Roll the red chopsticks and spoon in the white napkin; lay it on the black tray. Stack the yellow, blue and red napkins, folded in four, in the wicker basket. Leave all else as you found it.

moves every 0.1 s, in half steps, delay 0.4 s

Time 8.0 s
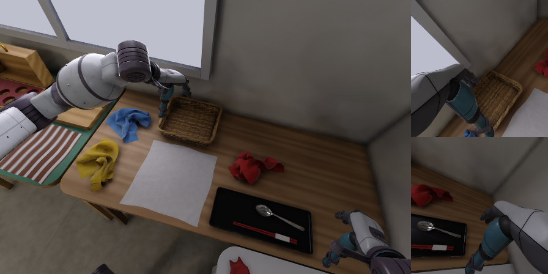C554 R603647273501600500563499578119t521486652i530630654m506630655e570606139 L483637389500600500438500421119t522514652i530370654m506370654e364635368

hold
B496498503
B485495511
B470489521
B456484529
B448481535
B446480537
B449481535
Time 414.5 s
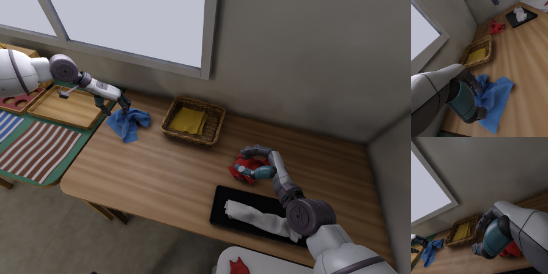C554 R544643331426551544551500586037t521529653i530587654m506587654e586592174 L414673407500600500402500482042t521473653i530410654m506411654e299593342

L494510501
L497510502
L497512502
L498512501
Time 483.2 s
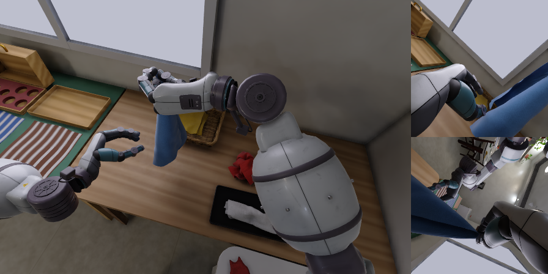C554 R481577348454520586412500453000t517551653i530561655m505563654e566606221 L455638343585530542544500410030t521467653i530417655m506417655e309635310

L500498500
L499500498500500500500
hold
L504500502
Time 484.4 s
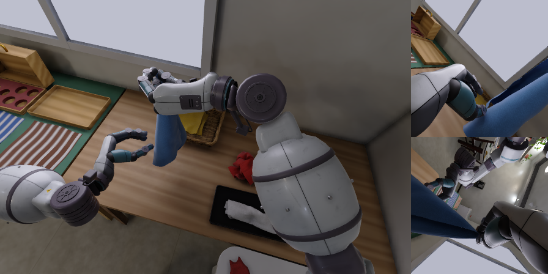C554 R481577348454520586412500453000t517551653i530561655m505563654e566606221 L462639345581529551553500415030t521467653i530417655m506417655e323647310

L526508515
L524508516
L523506514
L522506512e520500506
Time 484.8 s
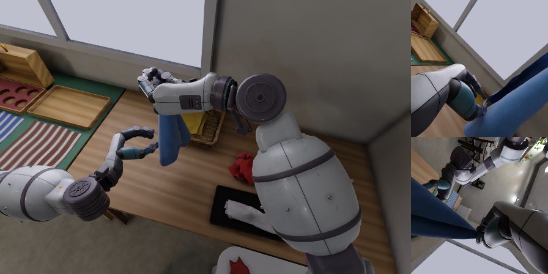C554 R481577348454520586412500453000t517551653i530561655m505563654e566606221 L467641349581529551553500415030t521467653i530417655m506417655e329653308

L521504511
L515504509
hold
hold
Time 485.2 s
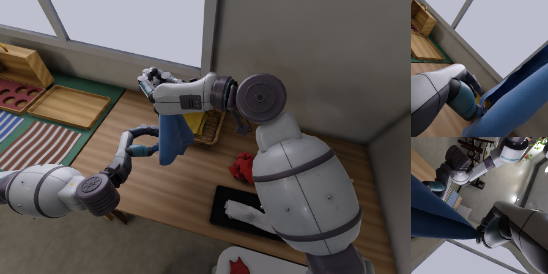C554 R481577348454520586412500453000t517551653i530561655m505563654e566606221 L472642352581529551553500415030t521467653i530417655m506417655e334655309

hold
hold
hold
hold
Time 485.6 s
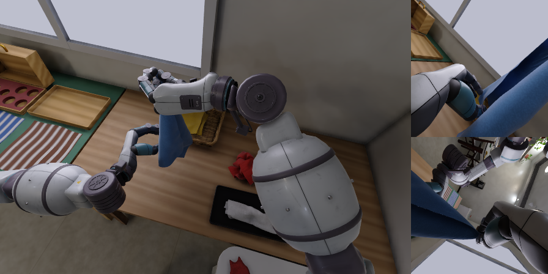C554 R481577348454520586412500453000t517551653i530561655m505563654e566606221 L475643353581529551553500415030t521467653i530417655m506417655e337655310

hold
hold
hold
hold
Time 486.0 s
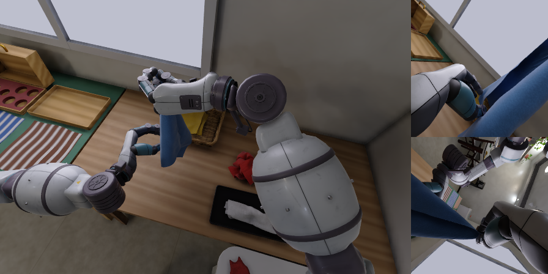C554 R481577348454520586412500453000t517551653i530561655m505563654e566606221 L475643353581529551553500415030t521467653i530417655m506417655e336655310

hold
hold
hold
hold
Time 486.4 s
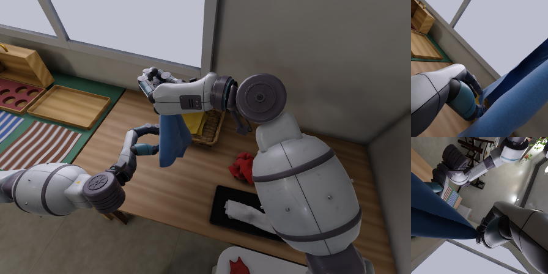C554 R481577348454520586412500453000t517551653i530561655m505563654e566606221 L475643353581529551553500415030t521467653i530417655m506417655e336655310

hold
hold
hold
hold
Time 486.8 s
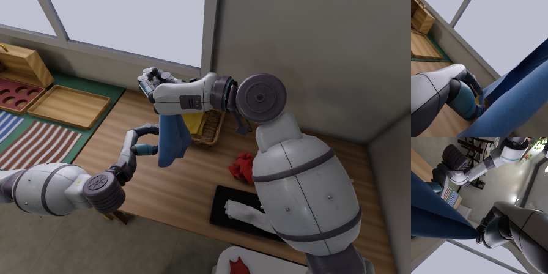C554 R481577348454520586412500453000t517551653i530561655m505563654e566606221 L475643353581529551553500415030t521467653i530417655m506417655e336655310

hold
L503502501500506500500i500502500m500501500
L507502503500512500500
L509502504500516500500t500494499i500505499m500502499
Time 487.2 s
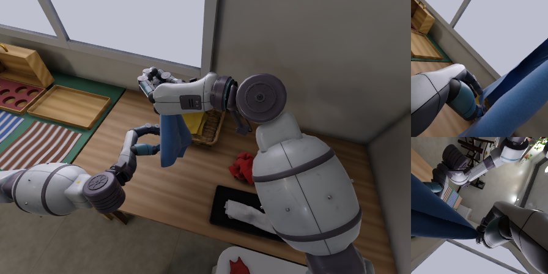C554 R481577348454520586412500453000t517551653i530561655m505563654e566606221 L475643353581529551553500415030t521467653i530417655m506417655e336655310

L509502504500516500500t501489498i500507498m500504499
L509504504500516500500t501486497i500509498m500505499e475478509
L507502503500516500500t501489497i500507498m500504499
L504500502t500495499m500503499
Lt500501501i500500501m500501500
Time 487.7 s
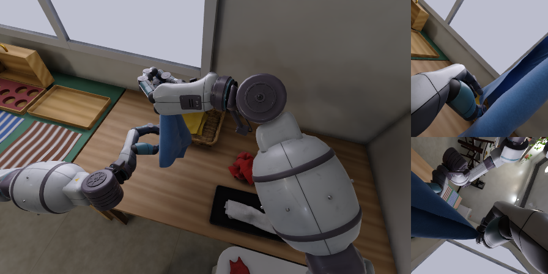C554 R481577348454520586412500453000t517551653i530561655m505563654e566606221 L476643353584529545547500412028t521467653i530419655m506418654e334653310

Lt499505502i500497501
R500500500 Lm500500501
Lt499504502i500498501
Lt500503501
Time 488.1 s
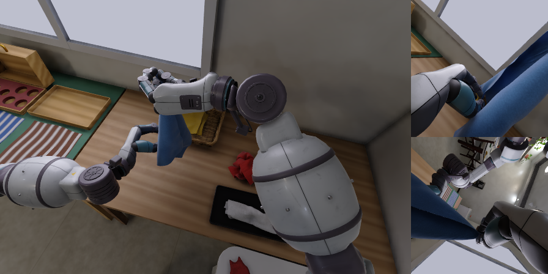C554 R481577348454520586412500453000t517551653i530561655m505563654e566606221 L478644354588529537539500408007t523453650i530428652m506423653e330650311

hold
Lm500501500
hold
hold
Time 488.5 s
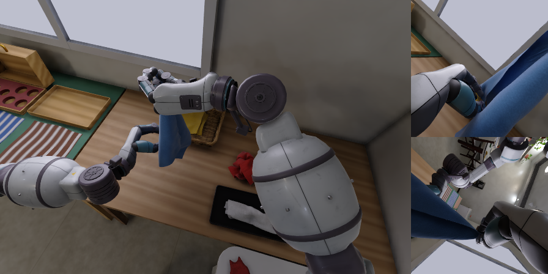C554 R481577348454520586412500453000t517551653i530561655m505563654e566606221 L478644354588529537538500408013t522458652i530425653m506423654e330650311

hold
hold
hold
L497500499
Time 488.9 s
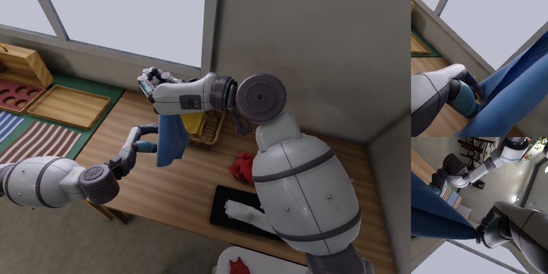C554 R481577348454520586412500453000t517551653i530561655m505563654e566606221 L478644354588529537538500408015t522460653i530425654m506424654e330650311

L488496496
L475492490t500501500
L468490487
L469490488
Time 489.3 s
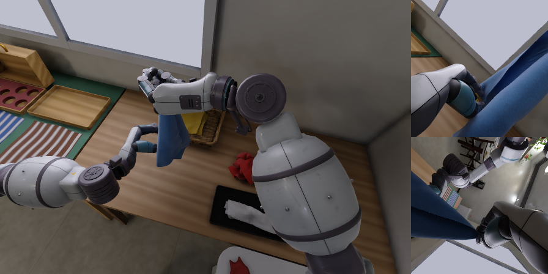C554 R481577348454520586412500453000t517551653i530561655m505563654e566606221 L478644354588529537538500408015t522460653i530425654m506424654e330650311

L481494493
hold
hold
hold
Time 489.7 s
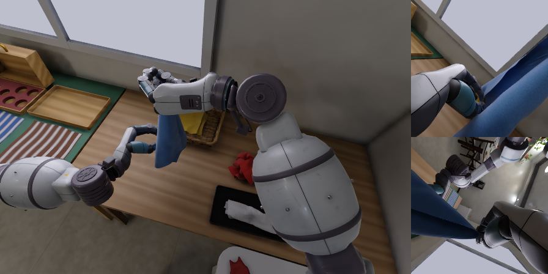C554 R481577348454520586412500453000t517551653i530561655m505563654e566606221 L473642352588529537538500408015t522460653i530425654m506424654e325649310

L497500502
L491498505t500506501i500494501m500494501e489490502
L487498506t500520502i500479502m500480502e487488501
L487498506t500531501i500471501m500471501e487490501
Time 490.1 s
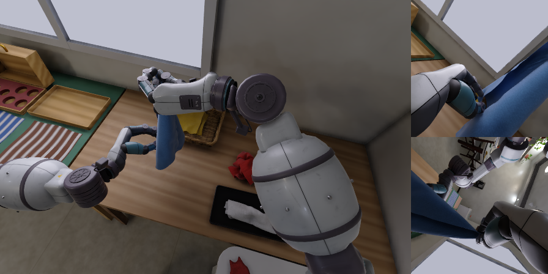C554 R481577348454520586412500453000t517551653i530561655m505563654e566606221 L471642351588529537538500408016t521460653i530425654m506424654e323648310

L485500507500498500500t500528500i500472499m500478500e487494498
L486498508t500517499m500483499e487492498
L485500507m500492499
L485500507
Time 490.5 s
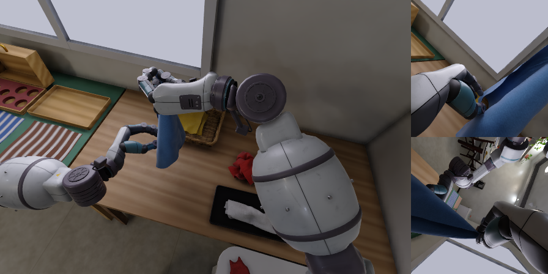C554 R481577348454520586412500453000t517551653i530561655m505563654e566606221 L470641352588529537538500408029t521467654i530418655m506417655e322646310

L484498508500498500500
L485498509
L487500506
L489500505
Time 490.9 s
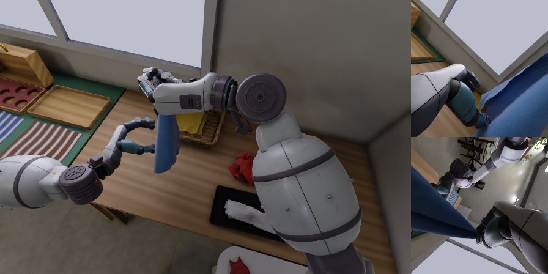C554 R481577348454520586412500453000t517551653i530561655m505563654e566606221 L467641353588529538539500408083t521494654i530391655m506391655e319645309

L489498505500498500500
L490498506
hold
L498500501
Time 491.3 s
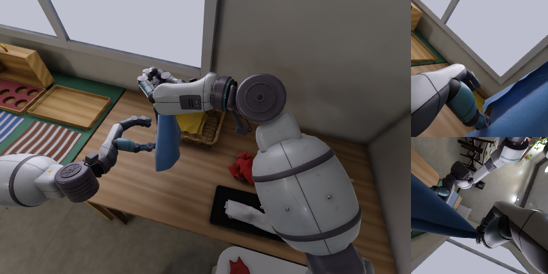C554 R481577348454520586412500453000t517551653i530561655m505563654e566606221 L464641355588529538540500408084t521495653i530390654m506390654e316643309

hold
hold
hold
hold
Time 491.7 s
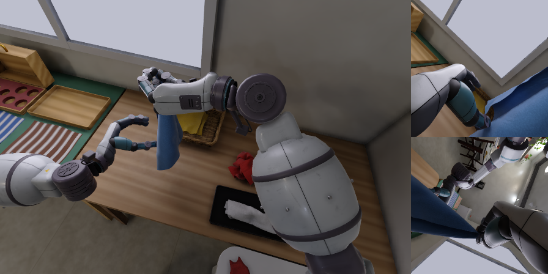C554 R481577348454520586412500453000t517551653i530561655m505563654e566606221 L462641356587529539541500409084t521495653i530390654m506390654e314643308

hold
hold
hold
hold
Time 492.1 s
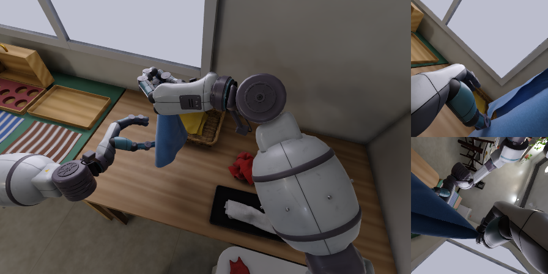C554 R481577348454520586412500453000t517551653i530561655m505563654e566606221 L462641356587529539541500409084t521495653i530390654m506390654e314643308

hold
hold
hold
hold
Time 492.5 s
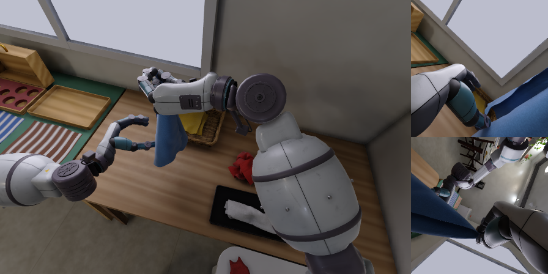C554 R481577348454520586412500453000t517551653i530561655m505563654e566606221 L462641356587529539541500409084t521495653i530390654m506390654e314643308

hold
hold
hold
hold
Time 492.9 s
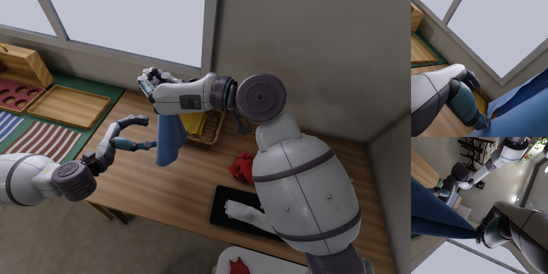C554 R481577348454520586412500453000t517551653i530561655m505563654e566606221 L462641356587529539541500409084t521495653i530390654m506390654e314643308

hold
hold
hold
hold
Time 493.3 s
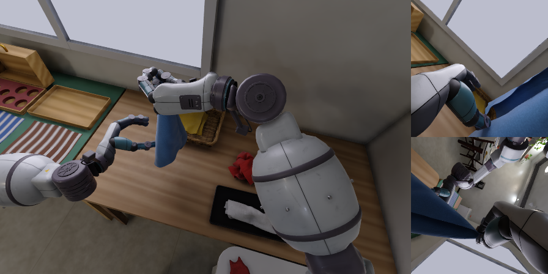C554 R481577348454520586412500453000t517551653i530561655m505563654e566606221 L462641356587529539541500409084t521495653i530390654m506390654e314643308

hold
hold
hold
hold
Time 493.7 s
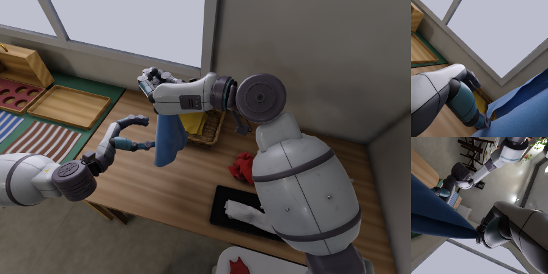C554 R481577348454520586412500453000t517551653i530561655m505563654e566606221 L462641356587529539541500409084t521495653i530390654m506390654e314643308

hold
hold
hold
hold
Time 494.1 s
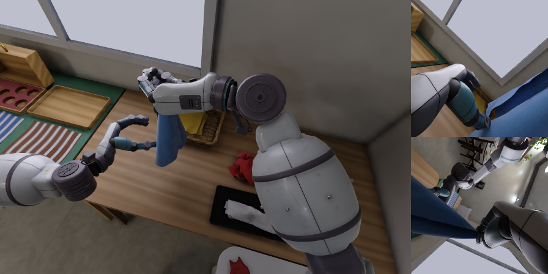C554 R481577348454520586412500453000t517551653i530561655m505563654e566606221 L462641356587529539541500409084t521495653i530390654m506390654e314643308

hold
hold
hold
hold
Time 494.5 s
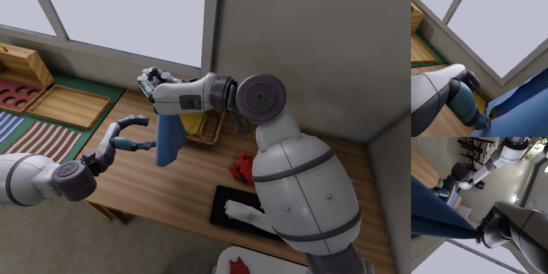C554 R481577348454520586412500453000t517551653i530561655m505563654e566606221 L462641356587529539541500409084t521495653i530390654m506390654e314643308

hold
hold
hold
L508492502500498500500
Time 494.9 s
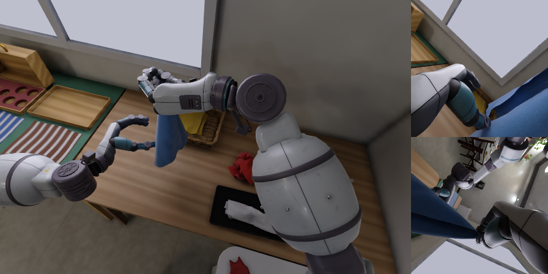C554 R481577348454520586412500453000t517551653i530561655m505563654e566606221 L462641356587529539541500409084t521495653i530390654m506390654e314643308

L515486502500496500500e527504514
L521484504500494500500e536508516
L522486505500492500500e539512514
L521490508500492500500
L521492511500492500500
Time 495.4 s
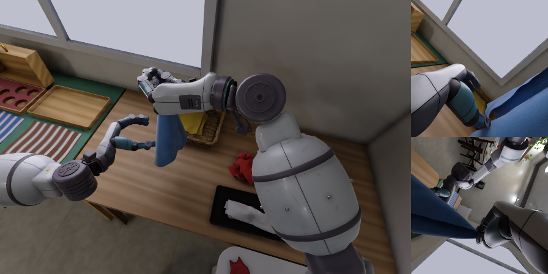C554 R481577348454520586412500453000t517551653i530561655m505563654e566606221 L463640356587529540542500409084t521495653i530390654m506390654e315643308

L517496513500492500500
L516500514500490500500
L512508516500488500500
L512512516500488500500
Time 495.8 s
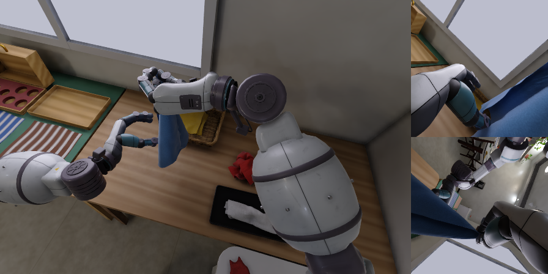C554 R481577348454520586412500453000t517551653i530561655m505563654e566606221 L467637358585529544546500411084t521495653i530390654m506390654e323645311

L507516512500490500500e523510500
L504518510500494500500
L500518507
L498520504
